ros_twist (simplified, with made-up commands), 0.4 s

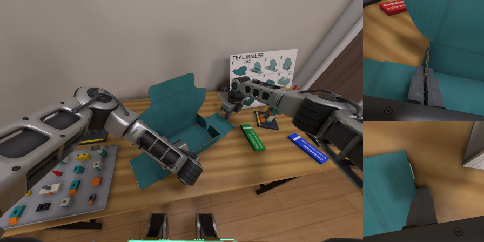R 585 -254 772, 0 0 -100, 57 -82 0, 0. L 391 79 813, 72 48 -51, 56 -83 1, 2. Base. Head 0 48. Camera 118 0 1262, 67 0 -74, 0 -100 0

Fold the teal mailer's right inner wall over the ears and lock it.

right_twist: {linear: {x: -0.005, y: 0.009, z: 0.072}, angular: {x: 0.00, y: 0.00, z: 0.00}}
right_gripper: {position: 0.000}
left_twist: {linear: {x: 0.000, y: 0.000, z: 0.000}, angular: {x: 0.00, y: 0.00, z: 0.00}}
left_gripper: {position: 0.000}
cmd_vel: {linear: {x: 0.000, y: 0.000}, angular: {z: 0.000}}
head: {pan: 0.00, tilt: 0.00}
